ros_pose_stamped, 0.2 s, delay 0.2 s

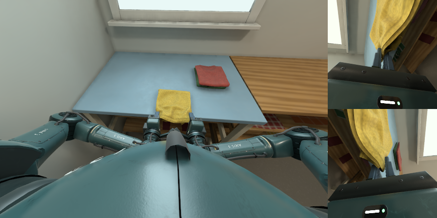R 415 -97 29, 95 3 -31, 31 -6 95, 15. L 413 67 25, 95 0 -31, -31 -4 -95, 7. Base. Head 5 52. Camera 104 7 476, 61 5 -79, 9 -100 0
right_pose: {position: {x: 0.4154, y: -0.0972, z: 0.0289}, orientation: {x: 0.582, y: 0.561, z: 0.436, w: 0.395}}
right_gripper: {position: 0.0153}
left_pose: {position: {x: 0.4134, y: 0.0670, z: 0.0254}, orientation: {x: -0.582, y: 0.560, z: -0.427, w: 0.406}}
left_gripper: {position: 0.0074}
base: {forward: 0.0000, left: 0.0000, turn_left: 0.000}
head: {pan: 0.088, tilt: 0.907}

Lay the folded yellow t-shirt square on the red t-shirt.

right_pose: {position: {x: 0.4169, y: -0.0978, z: 0.0346}, orientation: {x: 0.582, y: 0.561, z: 0.435, w: 0.396}}
right_gripper: {position: 0.0249}
left_gripper: {position: 0.0058}
base: {forward: 0.0001, left: 0.0000, turn_left: 0.000}
